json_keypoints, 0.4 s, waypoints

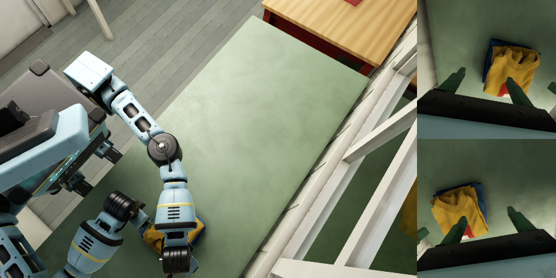R 388 -14 166, 2 0 -100, -100 8 -2, 90. L 594 -22 164, -4 2 -100, -100 8 5, 90. Base. Camera 676 57 1180, -24 28 -93, 81 59 -3
{"right": {"points": [385.7, -13.6, 285.8, 442.6, -18.3, 166.9, 333.5, -9.1, 164.8]}, "left": {"points": [599.7, -25.1, 283.5, 539.8, -17.7, 166.2, 649.1, -26.8, 161.2]}, "base": [0.0, 0.0, 0.000]}

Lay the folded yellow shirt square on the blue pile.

{"right": {"points": [383.8, -26.0, 321.1, 450.3, -32.4, 202.2, 321.0, -21.6, 200.0]}, "left": {"points": [593.3, -37.7, 318.9, 523.4, -29.3, 202.1, 652.8, -40.2, 196.1]}, "base": [0.1, -0.1, 0.000]}
